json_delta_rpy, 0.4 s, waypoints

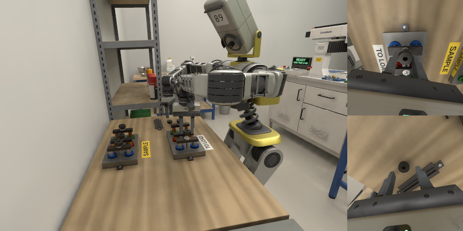R 354 -267 62, 0 0 -100, 51 86 0, 50. L 328 102 110, 0 0 -100, 96 -26 0, 33. Base. Camera 494 814 440, -14 -93 -33, -99 17 -4

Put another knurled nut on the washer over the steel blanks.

{"right": {"position": {"x": 0.6, "y": -5.0, "z": -20.2}, "rotation": {"roll": -0.4, "pitch": -0.1, "yaw": 0.3}}, "left": {"position": {"x": 0.2, "y": 0.6, "z": 0.0}, "grip": 0.21}, "base": {"forward": -0.1, "left": 0.0, "turn_left": 0.0}}
